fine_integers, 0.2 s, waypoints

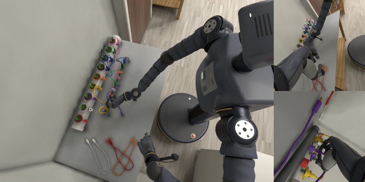R 675 -6 88, 94 -31 -17, 32 95 0, 1, tips 17 36 106, 19 57 107, 6 45 62, -10 43 56, -22 42 51. L 377 279 221, 0 0 -100, -35 94 0, 10, tips 18 -29 107, 18 -65 108, 6 -43 74, -10 -41 66, -21 -39 60. Base. Camera 396 277 1106, 6 -33 -94, -100 -3 -5
67536,-556,8777,2820,17214,-2347,53,1675,3556,10554,1853,5691,10726,618,4528,6230,-1026,4279,5630,-2201,4196,5108,37722,27870,22077,5509,-30919,-10,1046,1784,-2892,10695,1779,-6537,10800,607,-4339,7390,-956,-4061,6577,-2109,-3910,5953,0,0,0

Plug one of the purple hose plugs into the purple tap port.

67781,-505,8150,2055,17381,-1723,0,1986,5140,9733,2253,3975,9543,620,4530,6222,-1059,4226,5571,-2162,4201,5113,37770,27839,22072,5508,-30915,-18,1025,1790,-2871,10698,1777,-6541,10795,575,-4354,7327,-956,-4064,6559,-2052,-3964,5869,0,0,1
